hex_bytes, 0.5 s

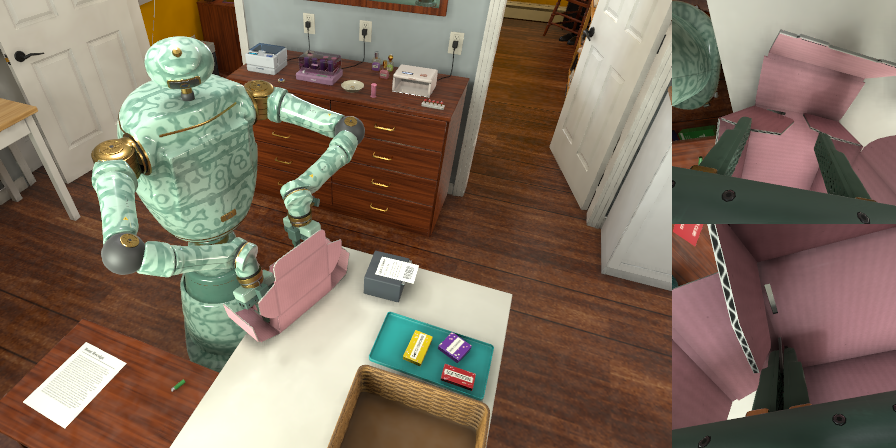R -201 1057 819, 26 94 -24, 67 0 74, 3. L -97 999 1013, 9 99 -8, 75 -12 -65, 66. Base. Camera 1088, -1 66 75, 100 1 0

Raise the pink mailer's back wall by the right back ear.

7CE7FD7C3800800800F577F593589C8F77EA7FB66E800800800
